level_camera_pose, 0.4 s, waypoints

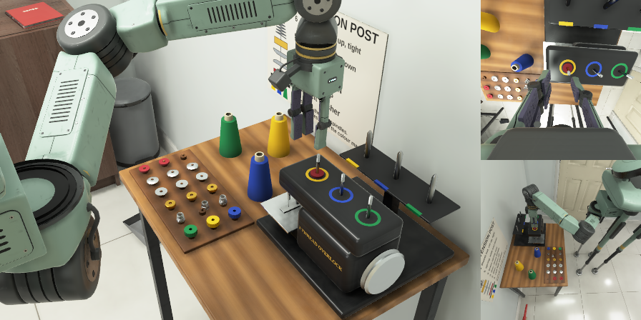R 107 488 736, 0 100 0, 56 0 -83, 36. Base. Camera 715, -2 59 80, 100 3 0
R527622434500600500556500417036 B500500500

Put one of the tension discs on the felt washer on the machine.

R510620448500600500560500420036
